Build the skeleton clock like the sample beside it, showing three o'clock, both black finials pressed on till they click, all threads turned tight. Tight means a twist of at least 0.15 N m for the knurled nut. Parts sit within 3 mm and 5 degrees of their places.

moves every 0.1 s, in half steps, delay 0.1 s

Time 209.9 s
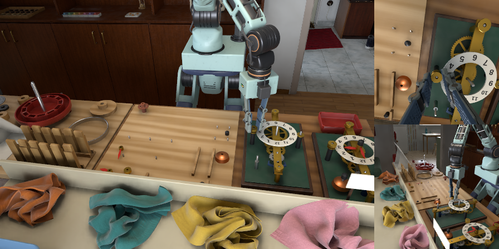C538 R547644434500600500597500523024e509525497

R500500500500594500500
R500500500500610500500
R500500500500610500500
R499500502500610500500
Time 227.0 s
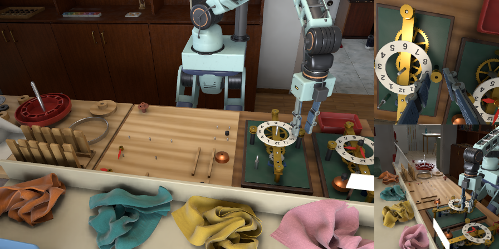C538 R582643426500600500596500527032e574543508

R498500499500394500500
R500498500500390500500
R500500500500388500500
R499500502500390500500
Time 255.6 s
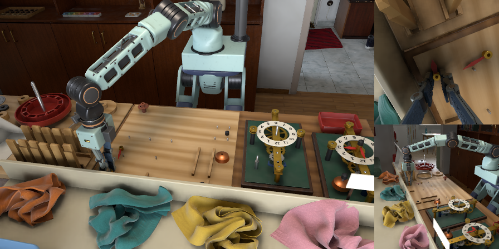C538 R430661409500600500531500595016e483570476

hold
R500496500500500500493
R500482500
R506464502
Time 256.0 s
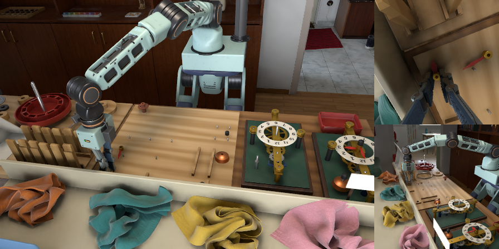C538 R430661409500600500531500595015e483570476

R528448504
R555440507500498500500
R578444513
R589454513
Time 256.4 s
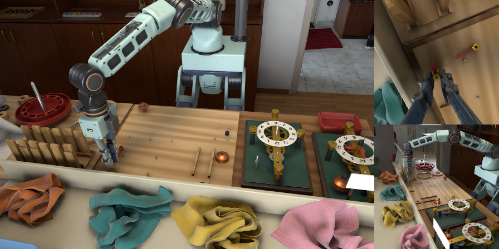C538 R436651410500600499530501595015e489560477

R598464514501498498500
R600470516501496498500e576444519
R602474517
R603476515503498499500
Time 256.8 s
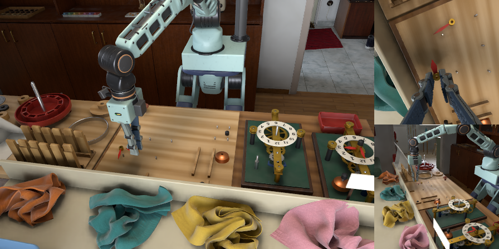C538 R457643413500600499528501596015e506544481

R600480516502498501500
R602482517
R604484516501496498500
R604486516
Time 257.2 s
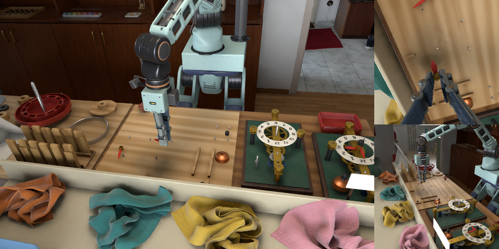C538 R480638417499600499527501596015e521535487

R603486515501498498500
R603486515500498500500
R603490515502496501500
R604492516
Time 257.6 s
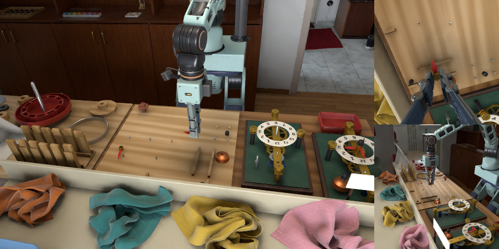C538 R503635420500600499525501597015e532528495

R604494516501498498500
R604492516
R602496517501498498500
R604496516501496498500e544500524
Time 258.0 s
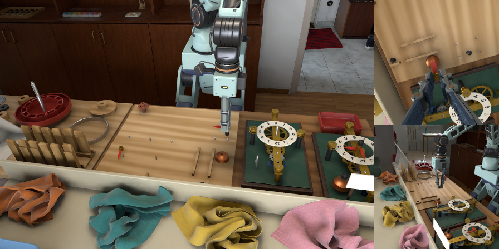C538 R523633423500600500523500597015e541525502

R604498516500496500500
R604502516
R600506516501498498500
R590510512501496498500
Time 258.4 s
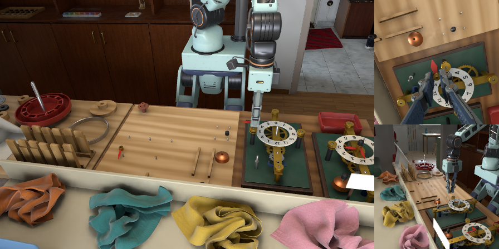C538 R549633428499600500521500598015e551526507

R568514509
R542516506
R519510503
hold
